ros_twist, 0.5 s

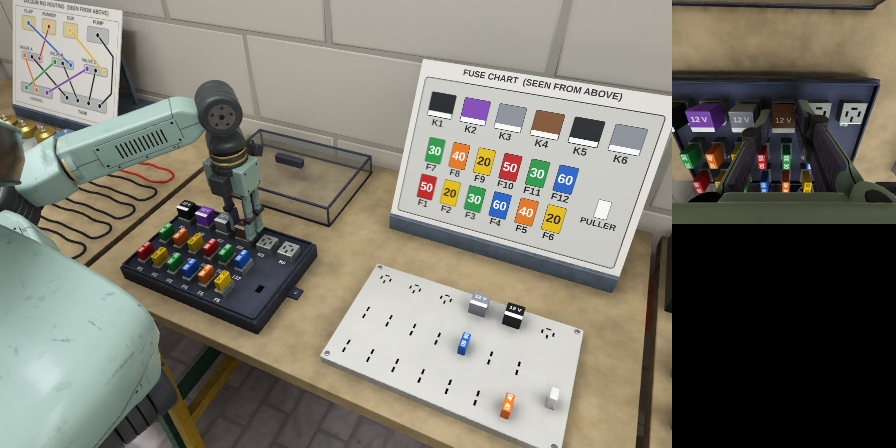R 623 115 55, 0 0 -100, 2 -100 0, 31. Base. Camera 80 -411 675, 65 39 -65, 47 -88 -5

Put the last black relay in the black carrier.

twist: {linear: {x: 0.000, y: -0.005, z: 0.037}, angular: {x: 0.00, y: 0.00, z: 0.00}}
gripper: {position: 0.035}
cmd_vel: {linear: {x: 0.000, y: 0.000}, angular: {z: 0.000}}
